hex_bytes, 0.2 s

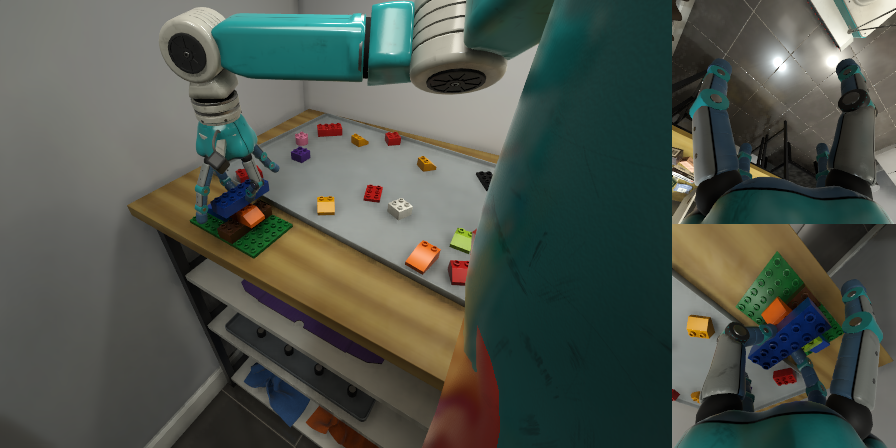R -154 298 438, 2 100 5, -82 -1 57, 25, tips 0 -19 122, 77 0 121, 0 19 123, -81 0 120. L -295 189 -511, 0 100 0, 53 0 85, 126, tips 0 73 123, 73 0 123, 0 -73 123, -73 0 123. Base. Head -58 40. Camera 375, 0 64 77, 100 0 0

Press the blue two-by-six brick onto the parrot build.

80080180980D7F8800EB1800800800800800800800800800800800800800800800800800800000800800800800800800800800800800800800800800800800800
